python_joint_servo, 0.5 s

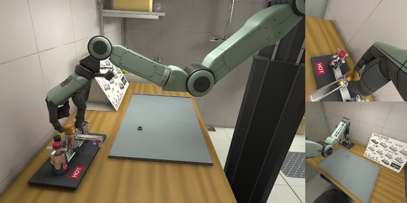R joints 38 41 72 15 -79 -24, 699 -392 127, 0 0 -100, 98 -21 0, 16, tips 19 32 149, 20 80 150, 8 54 83, -13 50 74. Torso joints 640. Base. Camera 896 143 456, -67 -62 -41, -69 72 5
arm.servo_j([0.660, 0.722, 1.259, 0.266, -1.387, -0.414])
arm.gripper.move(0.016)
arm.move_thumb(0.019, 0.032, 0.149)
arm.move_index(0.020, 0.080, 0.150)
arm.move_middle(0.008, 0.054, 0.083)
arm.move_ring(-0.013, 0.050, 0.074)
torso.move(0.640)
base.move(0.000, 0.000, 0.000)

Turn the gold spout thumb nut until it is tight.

arm.servo_j([0.659, 0.723, 1.259, 0.265, -1.390, -0.412])
arm.gripper.move(0.015)
arm.move_thumb(0.000, 0.034, 0.149)
arm.move_index(0.038, 0.077, 0.150)
arm.move_middle(0.008, 0.054, 0.082)
